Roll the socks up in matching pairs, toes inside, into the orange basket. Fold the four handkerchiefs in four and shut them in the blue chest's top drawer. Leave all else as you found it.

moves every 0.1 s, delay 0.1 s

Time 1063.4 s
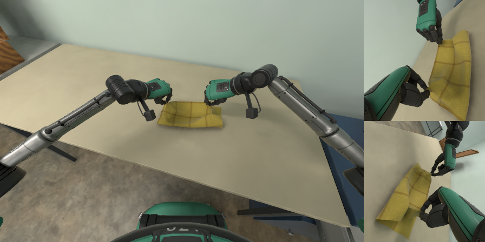C554 R535601347503593536401498513000t513540623i517554624m507545562r490543556l478542551e609572265 L487601351504594533423524440000t516459623i517447624m507455563r490458556l478459551e403572266 E500545

R501509511495501501500 L502510512495501501500
R501509510495501501500 L501509511495500501500
R501508508495501501500 L501508509495500500500
R501507506496500500500 L501506507496500500500
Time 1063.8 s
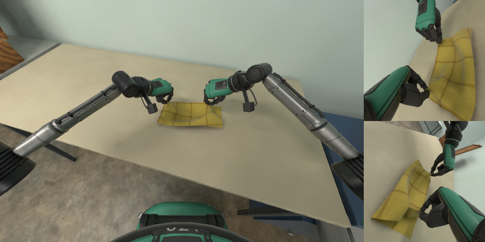C554 R535604351503595530401499514000t513540623i517554624m507545562r490543556l478542551e605573268 L488605355503596526422519440000t516459623i517447624m507455563r490458556l478459551e407571271 E500545

R501507505496500500500 L500506506496500500500
R500506505496500500500 L500507505496500501500
R500507505496500501500 L500507505496501501500
R501507505496500501500 L501507506496501500500
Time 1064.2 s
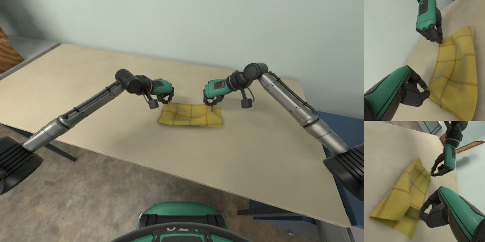C554 R535608353502597523401499514000t513540623i517554624m507545562r490543556l478542551e602573271 L488609358502598519422514439000t516459623i517447624m507455563r490458556l478459551e410571274 E500545

R501507505496501500500 L501507506496500500500
R500506505497501500500 L500506505496500501500
R500504503498500500500 L500503503
hold
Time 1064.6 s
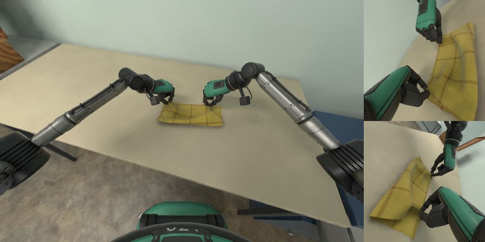C554 R535611355502598517401499515000t513540623i517554624m507545562r490543556l478542551e599573274 L488612360502599513422510439000t516459623i517447624m507455563r490458556l478459551e413571276 E500545

hold
hold
hold
hold
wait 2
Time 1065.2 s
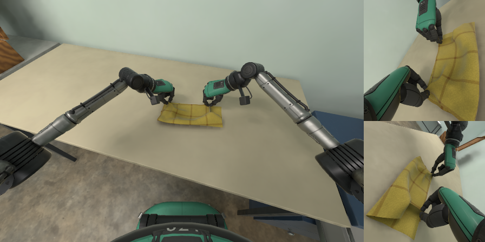C554 R535611355502599517401499514000t513540623i517554624m507545562r490543556l478542551e599573274 L488612361502599514422510439000t516459623i517447624m507455563r490458556l478459551e413571277 E500545

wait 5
R500501500498500500500
R500503500496500501500
R500504501496500501500
R500503501496500500500
hold
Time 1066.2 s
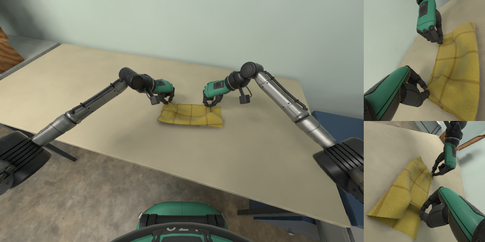C554 R535613355501599513401499514000t513540623i517554624m507545562r490543556l478542551e597573275 L488612361502599514422510439000t516459623i517447624m507455563r490458556l478459551e413571277 E500545

hold
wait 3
R500501500
R500502500
R500503500
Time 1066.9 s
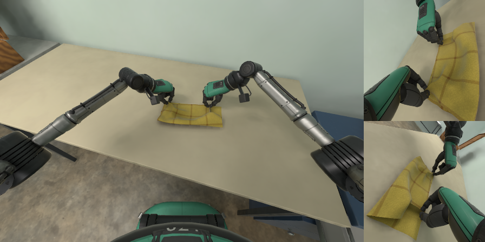C554 R535613355501599511401500514000t513540623i517554624m507545562r490543556l478542551e597573276 L488612361502599514422510439000t516459623i517447624m507455563r490458556l478459551e413571277 E500545

Rt503510497i501491497
Rt503512496i502489496
Rt503515494i502486494
Rt504517493i503484493
Rt504520492i503482492
Rt504522490i504480490
Rt504522490
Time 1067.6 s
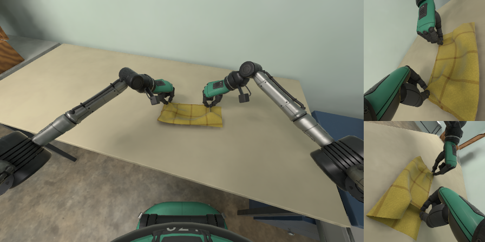C554 R535613355501599511401500514000t514540623i518553624m507545562r490543556l478542551e596573276 L488612361502599514422510439000t516459623i517447624m507455563r490458556l478459551e413571277 E500545

hold
hold
L500500500
hold
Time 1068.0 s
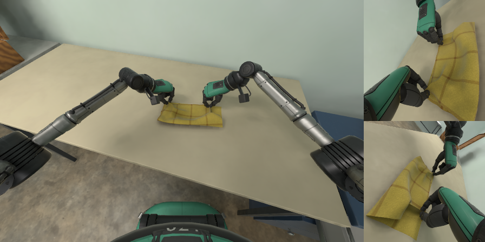C554 R535613355501599511401500514000t513541623i517553624m507545562r490543556l478542551e596573276 L488612361502599514422510439000t516459623i517447624m507455563r490458556l478459551e413571277 E500545

hold
Rt505521491i504480491
R502503499t503513495i502487495m500500502r500499502l500499501
R503503499t502501499i500499499m500499504r500498506l501499503
R504502499t502491501i499508501m500499510r500496507l501498505
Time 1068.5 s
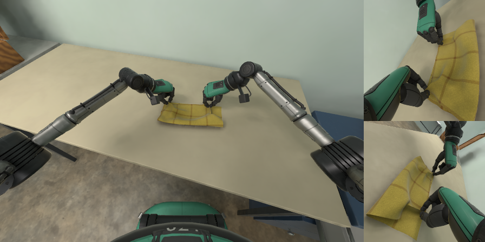C554 R535613355501599511401500514000t513541623i516554624m507545563r490542557l478541551e597573276 L488612361502599514422510439000t516459623i517447624m507455563r490458556l478459551e413571277 E500545

R504502500i499507501m500499506r500499507l500499504
R503501500t501488502i498511502r500500504
R503501499i499509501m499500502r500500502l500500502
R503502499t501488501i499511501r500500502
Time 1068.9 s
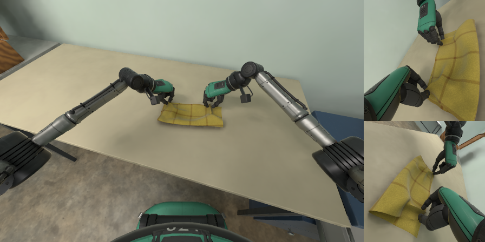C554 R537613355501599511401500514005t515532624i515562625m507544571r490540565l478540556e597573275 L488612360502599514422510439000t516459623i517447624m507455563r490458556l478459551e413571277 E500545

R503502499t501491501m500500502r500500501l500500502
R503502499t501488501i499509500m500500502
R503502499i499507500l500500502
R504502500t501489500i500508499
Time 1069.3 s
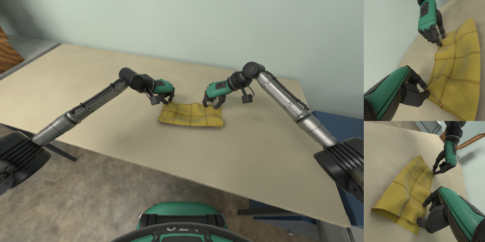C554 R538613355501599511401500514018t515524624i515572626m506543574r490540566l478540558e598573275 L488612361502599514422510439000t516459623i517447624m507455563r490458556l478459551e413571277 E500545

R504502500t501489500i500506500
R504502500t501490500i500503500l501499501
R504502499t501490499
R504502499t501490500
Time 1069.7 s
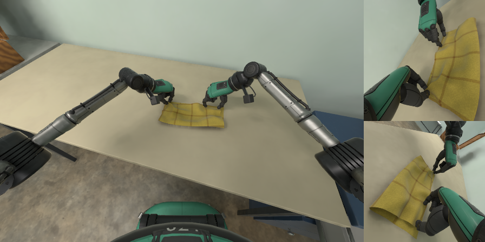C554 R539613355502599511401500514027t515518624i515577625m506544574r490540566l478539560e598573275 L488612361502599514422510439000t516459623i517447624m507455563r490458556l478459551e413571277 E500545

R503502499
Rt500507500i501494499l500500499
R501501500t500521499i502484498m500500497r500500497l500500498
Rt501529495i503476495l501500497
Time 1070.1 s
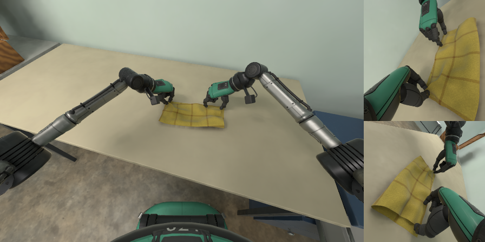C554 R540614355501599511401500514032t516513624i515575625m506543574r490540566l479539560e599573274 L488612361502599514422510439000t516459623i517447624m507455563r490458556l478459551e413571277 E500545

Rt502526495i503479495m500500497r500500497
Rt501512498i501491498m500500497r500500497l501501497
Rt499501501i499499501m500500497r500500497
Rt499496502i499502502m500500497r500500497l500500498
